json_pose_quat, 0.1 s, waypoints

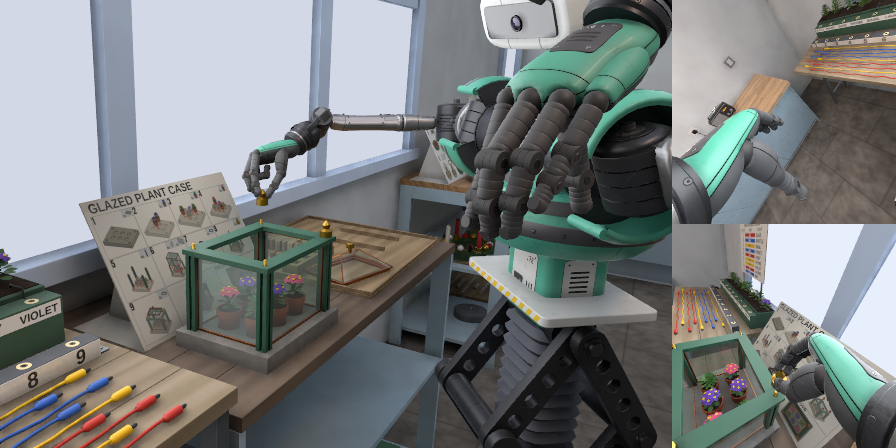R 433 -401 265, 18 49 -85, 97 3 23, 8, tips 14 34 124, 23 57 125, 6 57 124, -10 43 56, -22 41 51. L 299 484 450, 0 1 -100, -91 -42 0, 96, tips 15 12 123, 21 -106 124, 4 -106 125, -13 -107 122, -28 -104 102. Base. Camera 528 887 550, -19 -95 -26, -98 18 5
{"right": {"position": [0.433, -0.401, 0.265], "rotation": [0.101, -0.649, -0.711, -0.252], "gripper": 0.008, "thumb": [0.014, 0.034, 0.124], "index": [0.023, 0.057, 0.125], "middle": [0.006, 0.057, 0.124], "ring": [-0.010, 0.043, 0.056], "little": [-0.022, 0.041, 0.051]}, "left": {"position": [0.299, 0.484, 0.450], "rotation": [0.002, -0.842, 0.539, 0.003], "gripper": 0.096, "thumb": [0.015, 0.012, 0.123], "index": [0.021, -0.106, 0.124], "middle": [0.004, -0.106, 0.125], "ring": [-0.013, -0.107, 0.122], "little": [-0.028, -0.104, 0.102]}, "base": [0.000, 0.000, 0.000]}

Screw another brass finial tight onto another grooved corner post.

{"right": {"position": [0.433, -0.401, 0.259], "rotation": [0.103, -0.646, -0.713, -0.253], "gripper": 0.000, "thumb": [0.014, 0.042, 0.121], "index": [0.022, 0.051, 0.123], "middle": [0.006, 0.055, 0.123], "ring": [-0.010, 0.042, 0.056], "little": [-0.021, 0.041, 0.051]}, "left": {"rotation": [0.001, -0.842, 0.539, 0.002]}, "base": [0.000, 0.001, 0.000]}
